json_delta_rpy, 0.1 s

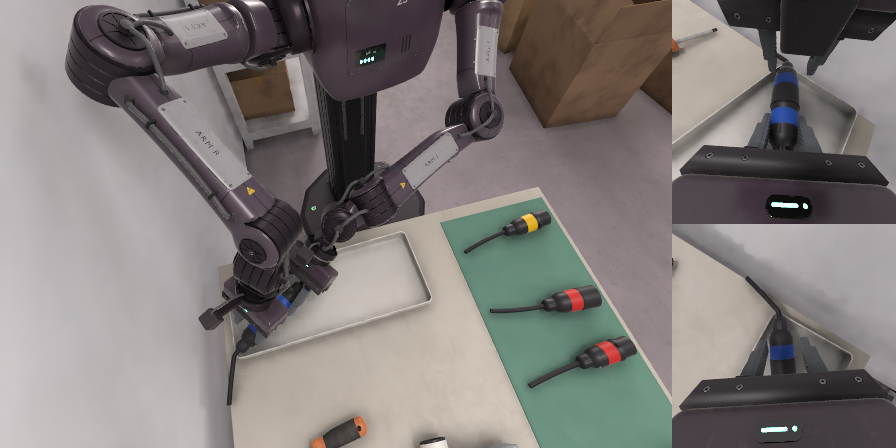R 498 -445 66, 8 -38 -92, -88 -46 11, 46. L 463 -374 28, 32 -76 -57, -88 -45 11, 35. Camera 728 -309 757, -47 12 -87, 37 93 -7

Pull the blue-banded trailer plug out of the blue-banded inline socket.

{"right": {"position": {"x": -0.8, "y": -0.6, "z": -2.9}}, "left": {"position": {"x": -5.4, "y": 7.6, "z": 0.8}, "grip": 0.00}}
